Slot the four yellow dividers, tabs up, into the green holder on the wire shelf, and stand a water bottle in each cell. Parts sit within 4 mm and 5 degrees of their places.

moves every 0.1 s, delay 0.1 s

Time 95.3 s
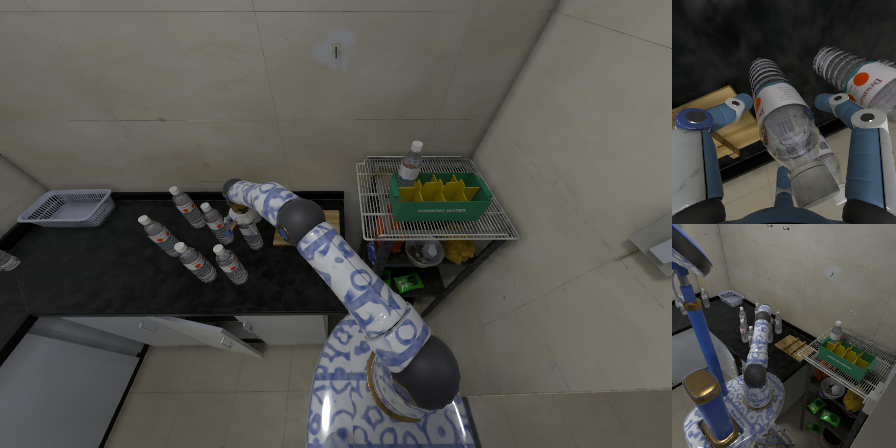C551 R407674387477594526437466569079t500452647i541524647m459524647e478589319 E500552

Rt500503500i497499500m503499500
Rt500505500i496497500m504498500
Rt500505500i496497500m504498500
Rt500505500i496497500m504497500
Rt500505500i495498500m504497500
Rt500505500i495498500m505497500
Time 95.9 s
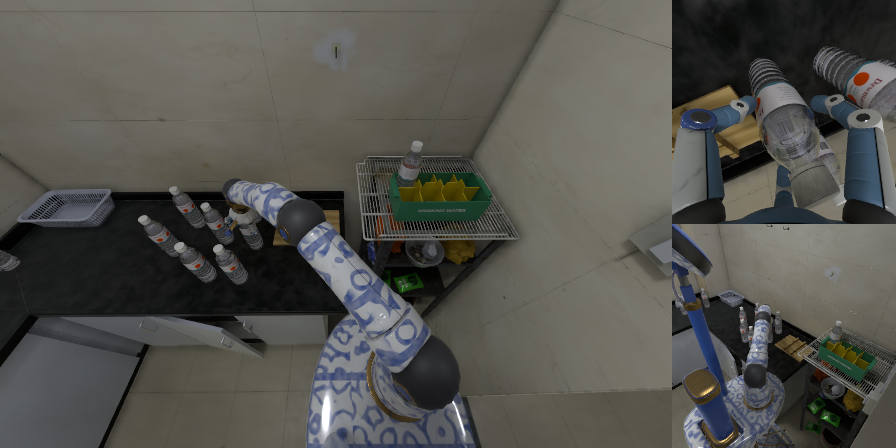C551 R407674387477594525437466569068t500458647i537521647m463521647e478589319 E500552

Rt500505500i495497500m505497500
Rt500500499i495497500m505497500
Rt500499500i500500499m505497500
Rm502499500
Rt500506499i493496498m505498498
Rt500511498i487492497m511494496
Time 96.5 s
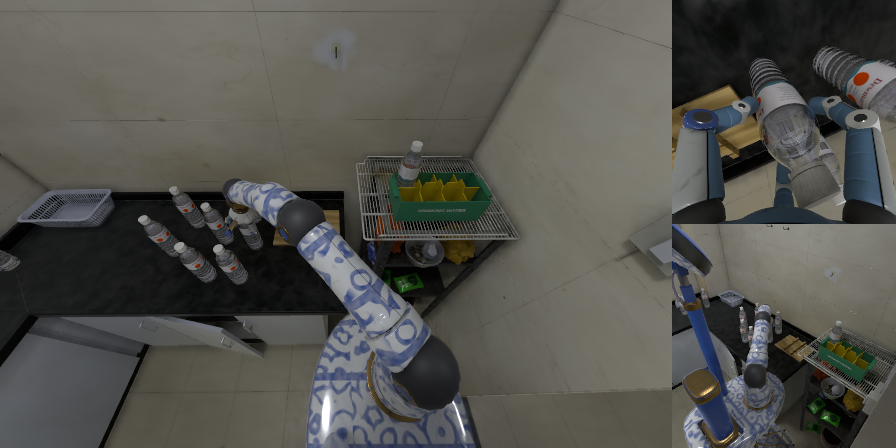C551 R407674387477594525437466569060t500460647i534520647m469518647e478589319 E500552

R501498499t500514497i483490495m515492495
R501493500t500512497
R501486500
R504475500500501500500
R510468499500503500500i484492495
R522461500500505500500
